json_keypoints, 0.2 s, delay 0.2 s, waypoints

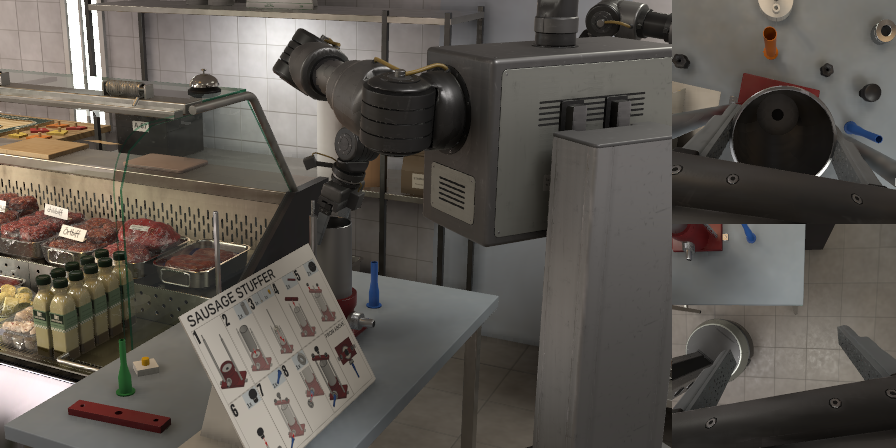R 555 -414 413, 24 29 -93, 76 -64 0, 110. L 624 105 243, 27 20 -94, 60 -80 0, 89. Base. Camera -1085 924 842, 86 -42 -29, -44 -90 0
{"right": {"points": [526.3, -448.9, 524.3, 505.6, -372.2, 413.3, 605.1, -456.0, 413.0]}, "left": {"points": [592.2, 80.8, 356.6, 656.4, 60.9, 243.3, 591.6, 148.3, 243.4]}, "base": [0.0, 0.0, 0.000]}

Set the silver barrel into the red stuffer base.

{"right": {"points": [524.8, -448.9, 523.9, 504.2, -372.2, 412.9, 603.6, -456.0, 412.7]}, "left": {"points": [590.5, 80.3, 357.1, 658.7, 56.2, 244.4, 587.9, 151.7, 243.8]}, "base": [0.1, 0.0, -0.001]}
